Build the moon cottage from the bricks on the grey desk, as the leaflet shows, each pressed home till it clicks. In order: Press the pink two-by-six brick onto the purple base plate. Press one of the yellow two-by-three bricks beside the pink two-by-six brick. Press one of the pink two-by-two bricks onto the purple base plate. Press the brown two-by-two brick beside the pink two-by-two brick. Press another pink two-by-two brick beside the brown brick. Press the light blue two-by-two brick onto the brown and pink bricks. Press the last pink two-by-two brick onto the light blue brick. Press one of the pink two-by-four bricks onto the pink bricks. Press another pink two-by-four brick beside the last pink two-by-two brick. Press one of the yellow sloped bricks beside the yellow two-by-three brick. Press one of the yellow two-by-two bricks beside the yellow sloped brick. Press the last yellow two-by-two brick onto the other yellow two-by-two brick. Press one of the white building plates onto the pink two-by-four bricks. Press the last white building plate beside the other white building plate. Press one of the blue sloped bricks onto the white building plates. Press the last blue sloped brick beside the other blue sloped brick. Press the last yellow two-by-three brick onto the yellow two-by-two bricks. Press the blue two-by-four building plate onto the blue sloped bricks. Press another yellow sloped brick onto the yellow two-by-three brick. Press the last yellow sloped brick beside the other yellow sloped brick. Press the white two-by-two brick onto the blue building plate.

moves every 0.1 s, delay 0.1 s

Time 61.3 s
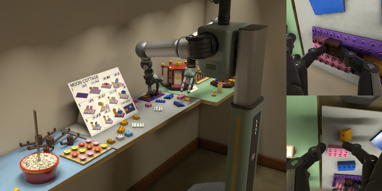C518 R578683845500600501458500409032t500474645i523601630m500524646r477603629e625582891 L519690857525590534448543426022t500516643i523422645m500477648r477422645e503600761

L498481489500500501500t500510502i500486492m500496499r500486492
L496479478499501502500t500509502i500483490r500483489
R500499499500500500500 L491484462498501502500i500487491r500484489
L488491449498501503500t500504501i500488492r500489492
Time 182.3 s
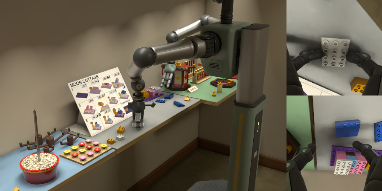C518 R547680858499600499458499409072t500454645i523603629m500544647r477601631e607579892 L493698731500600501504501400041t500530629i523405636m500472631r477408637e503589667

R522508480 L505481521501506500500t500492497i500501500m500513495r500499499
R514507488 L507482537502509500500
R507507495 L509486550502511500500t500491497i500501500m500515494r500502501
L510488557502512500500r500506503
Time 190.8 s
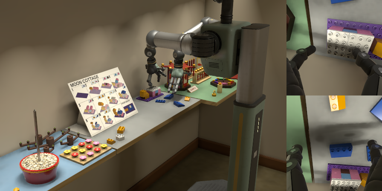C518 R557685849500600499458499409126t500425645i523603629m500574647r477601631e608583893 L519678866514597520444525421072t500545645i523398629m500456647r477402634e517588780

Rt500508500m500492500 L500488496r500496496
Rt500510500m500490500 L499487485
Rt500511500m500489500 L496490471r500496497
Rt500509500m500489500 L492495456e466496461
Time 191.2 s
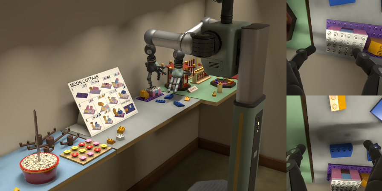C518 R557685849500600499458499409113t500434646i523603629m500564647r477600632e608583893 L518674863514597520444525421072t500545645i523398629m500456647r477401632e514586777

Rt500507500m500489500 L490500444e462497451
Rt500506500m500489500 L489502439e465498447
Rt500506499m500489500 L489503439
Rt500506499m500490500 L488504438499500499500
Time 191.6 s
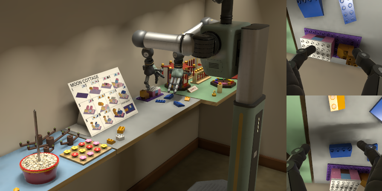C518 R557685849500600499458499409092t500442646i523603629m500551647r477600632e609583893 L513673839514597521444525421072t500545645i523398629m500456647r477397629e499584756

R501500499t500507499m500496500 L487506437499501499500
R498497500t500508500m500496500 L485504438499504500500
R494495500t500509500 L485503439498508500500e490497450
R486498501t500499500m500495499r500502498 L485503439498512501500e495493453
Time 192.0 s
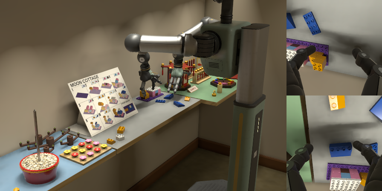C518 R556684849500600499458499409078t500449645i523603629m500544647r477600632e608582893 L507676812514597520441524423072t500545645i523398629m500456647r477397629e490585731

R477501503t500503500i500498502m500488499r500500499 L484504439498515501500
R473505504t500499500i500500499m500500499r500503497 L482504439498516502500
R476507503500499501500t500504500m500503501 L482504440497516502500
R484508501t500504500m500506501r500502498 L482504441497516502500
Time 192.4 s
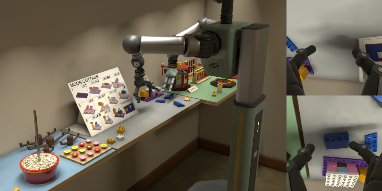C518 R546686850500600499458499409069t500451645i523601631m500538646r477598633e603583890 L500678785515598514424521438072t500545645i523398629m500456647r477397629e489583709

R493507501i500504496r500502498 L482504441498516502500e508496460
R499504500i500504496m500501500r500502498 L481504441499516502500e510494459
Ri500504496r500505495 L479503441499517503500e512496460
L478503442498517503500
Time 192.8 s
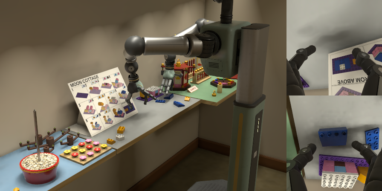C518 R543688850499600499459498409071t500455645i523599632m500542647r477597634e599585889 L492680759515599508411517458072t500545645i523398629m500456647r477397629e492581689

L478504442498516503500
L478504442499516503500
Ri500504496 L477504443499516503500
L477504446499517503500
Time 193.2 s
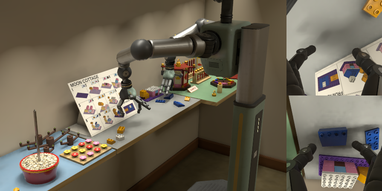C518 R543688850499600499459498409070t500455645i523599633m500543647r477598633e599585889 L481682733512599503403512480072t500545645i523398629m500456647r477397629e500582672

L478504450499517503500
Ri500504496 L482505459500516504500
L487506470500515504500
L492507480500514503500
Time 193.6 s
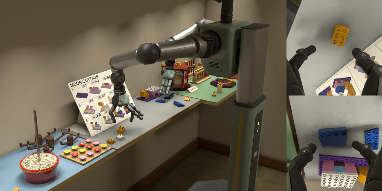C518 R543688850499600499459498409070t500455645i523598633m500543647r477598633e599585889 L472685713508600501400508505072t500545645i523398629m500456647r477397629e507584661

L497506491500510502500
Ri500504496 L500503496499505501500
hold
hold
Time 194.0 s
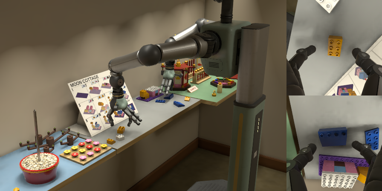C518 R543688850499600499459498409070t500455645i523598633m500543647r477598633e600585889 L471687708506600499402506517072t500545645i523398629m500456647r477397629e509585659

L501499501
Ri500504496
hold
R502499501 L502498501
R502499502 L502499503
Ri500504496
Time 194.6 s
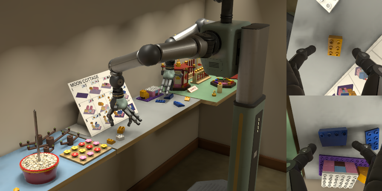C518 R543688851499600499459499409070t500455645i523598633m500543647r477598633e600585889 L471687709506600499402506517072t500545645i523398629m500456647r477397629e509585659

hold
hold
R501506500
R501512500500501499500
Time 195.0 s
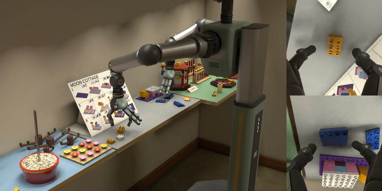C518 R543688851499600499459498409070t500455645i523597634m500543647r477598633e600585889 L471687709506600499402506517072t500545645i523398629m500456647r477397629e509585659

R501514500i500504496
R501513501
R502512501
R502508500
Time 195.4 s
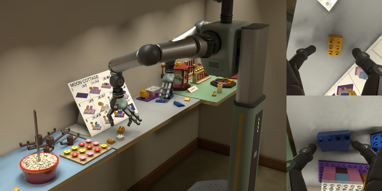C518 R543695851500600499458499409070t500455645i523597634m500543647r477598633e598588888 L471687709506600499402506517072t500545645i523398629m500456647r477397629e509585659

Ri500504497
hold
hold
Ri500504496 Lt500502500m500499500
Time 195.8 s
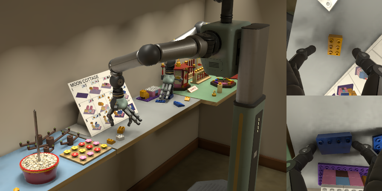C518 R543696851500600499458499409070t500455645i523599633m500543647r477598633e598590888 L471687709506600499402506517072t500545645i523398629m500456647r477397629e509585659

Ri500504497 Lt500509502m500491502
Lt500518503m500481502
Lt500526500m500474500
Lt500520499m500478498
hold
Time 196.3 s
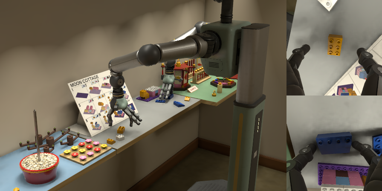C518 R543696851500600499458499409070t500455645i523602630m500543647r477598633e598590888 L471687709506600499402506517103t500560647i523398629m500439649r477397629e509585659

Lt500509498
R501500500
hold
hold
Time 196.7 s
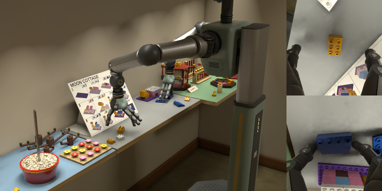C518 R543696851500600499458499409070t500455645i523603629m500543647r477598633e598590888 L471687709506600499402506517126t500574645i523398629m500426647r477397629e509585659

Rt500503500m500497500 Lt500496500m500503500
R500499500t500506500m500493500 Lt500492500m500507500
Rt500510500m500490500 Lt500489500m500510500
Rt500511500m500490500 Lt500489500m500511500
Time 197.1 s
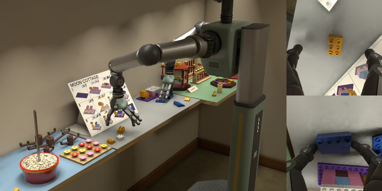C518 R543696851500600499458499409064t500458645i523603629m500539647r477598633e598590888 L471687709506600499402506517122t500570645i523398629m500431647r477397629e509585659

Rt500509499i500498502m500486498r500504497 Lt500491500m500511500
R502499500t500521495i500494505m500466489r500501499 Lt500492500m500511500
R502496500t500533489m500449477r500498502 Lt500494500m500511500
R501492500500499500500t500534488i500494505m500449476r500494505 Lt500494500m500511500
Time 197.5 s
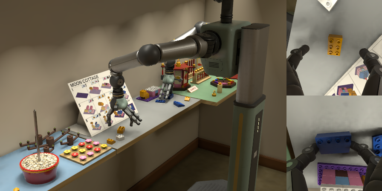C518 R543696851500600499458499409058t500461645i523600632m500536647r477599632e598590888 L471687709506600499402506517098t500560646i523398629m500444647r477397629e509585659

R500485500500493500500t500537487i500494505m500448475r500494505 Lt500494500m500511500
R499478501500486500500i500494505r500494505 Lt500493499m500511500
R492473502500478500500i500493505m500447475r500495504e494478496 Lt500492499m500511500
R484470503500473500500m500448476r500496503 Lt500491500m500512500e499499501
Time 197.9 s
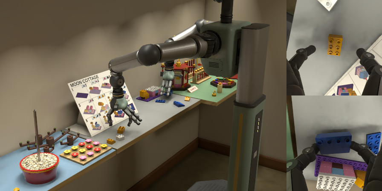C518 R542689851500600499472499404057t500462645i523593637m500536646r477593638e598586888 L471687709506600499402506517079t500553645i523398629m500457647r477397629e509585659

R476471504501470500500 Lt500491500m500512500
R471476506501471500500i500497502r500498501 Lt500491500m500511500
R467481507500470500500t500535488i500496502 Lt500491500m500505500
R465485507500470500500 Lt500491500m500505500
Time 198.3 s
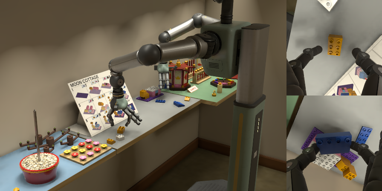C518 R530677853500600499516499401057t500462645i523588640m500536646r477589640e592576884 L471687709506600499402506517057t500544645i523398629m500470647r477397629e509585659

R466492507500471500500r500498501 Lt500490500
R468498507500470500500i500496502r500496502 Lt500489500
R477508505500470501500 Lt500497499m500506498r500501501
R488514503500471501500i500495502r500496502 Lt500487497i500502502m500521493r500505504
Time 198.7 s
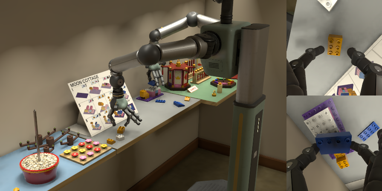C518 R515675856501600499558498419057t500462645i523584642m500536646r477586641e582572875 L471687709506600499402506517043t500534645i523398629m500473647r477397629e509585659

R496513502501476501500r500496502 L502498501t500498500i500500499m500499500r500501500
R500508501501483501500 Lt500498500m500498501
R502503500500490500500i500497501r500496502 Lt500500501m500488503r500497498
Li500496496m500494501r500499500
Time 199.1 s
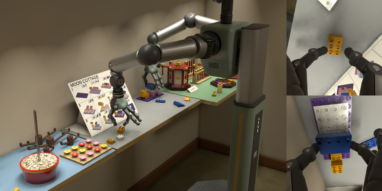C518 R513681856501600500581499441057t500462645i523580644m500536646r477582643e578574871 L471687710506600499402506517034t500530645i523401632m500478646r477399630e509585659

Li500496496r500499500
Li500496496
R501500500
R501503500500501500500r500498500
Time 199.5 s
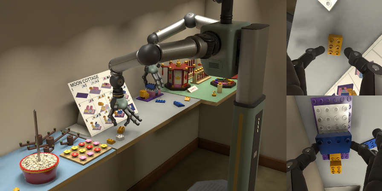C518 R513681856501600500582499442057t500462645i523578645m500536646r477580644e578574871 L471687709506600499402506517038t500529645i523401633m500474646r477397629e509585659

R501506500501502500500
R500506500 Li500496496
R501505500e495503495
R502505501500500500500e496503496
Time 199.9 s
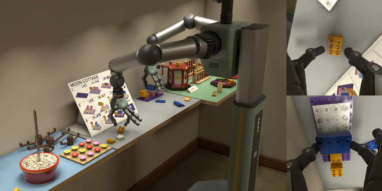C518 R513683856501600500581499441057t500462645i523578645m500536646r477578645e577575870 L471687709506600499402506517038t500529645i523402633m500474646r477397629e509585659

R502508501e496504496
R502510501e497507498 Li500496496
R502512500
hold
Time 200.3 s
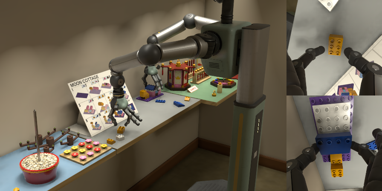C518 R513683856501600500581499441057t500463644i523578645m500537646r477578645e577575869 L471687709505600499402506517038t500529645i523402633m500474646r477397629e509584659

hold
R502509500 Li500494494
R502506500
Li500496496
Li500496496
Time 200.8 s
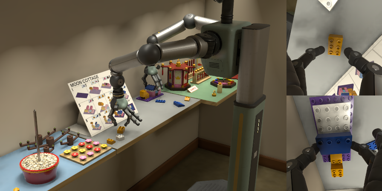C518 R513683856501600500581499441057t500463644i523578645m500537646r477578645e577575869 L471687709506600499402506517038t500529645i523401632m500474646r477397629e508584660

hold
Li500496496
R502506500
R502503500
R502500500
R503499500 Li500496496
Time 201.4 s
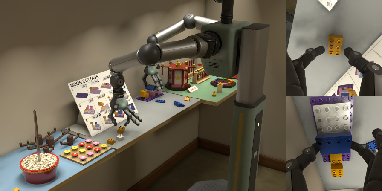C518 R513683856501600500581499441057t500463644i523578645m500537646r477578645e577575869 L471687709506600499402506517038t500529645i523402633m500474646r477397629e509584659

R503498501
R503498501501500500500
hold
Li500494494
